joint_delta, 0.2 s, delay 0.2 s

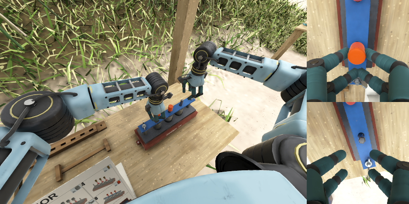R joints 92 77 -92 109 -90 90 -145, 437 -359 251, 1 0 -100, 100 -5 1, 36, tips 19 -26 131, 19 26 132, -19 26 131, -19 -26 131. L joints 90 -13 -101 70 -88 79 -84, 404 -148 192, 3 -1 -100, -97 -22 -3, 17, tips 18 15 130, 19 -18 131, -19 -4 127, -19 5 127. Torso joints 781. Base. Camera 123 -29 676, 59 -23 -77, -36 -93 0

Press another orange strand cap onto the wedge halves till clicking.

R499495500490501500494501t500500500i500501500m500500500r500500500 L484487487475496494490485t500475488i500541475m500526482r500474482 T499 B500500500
